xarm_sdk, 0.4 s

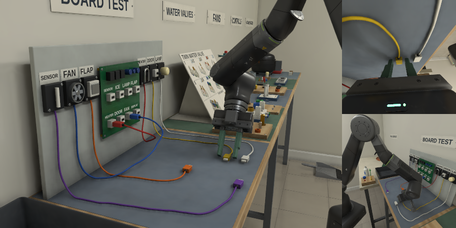R 293 -380 898, 37 44 -82, -76 65 0, 33. Camera 713 402 1230, -30 -92 -24, -95 30 1
arm.set_servo_cartesian([292.8, -379.8, 897.7, 179.9, 35.1, -130.3])
arm.set_gripper_position(253)

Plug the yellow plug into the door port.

arm.set_servo_cartesian([292.1, -380.3, 896.1, 179.9, 35.1, -130.3])
arm.set_gripper_position(0)
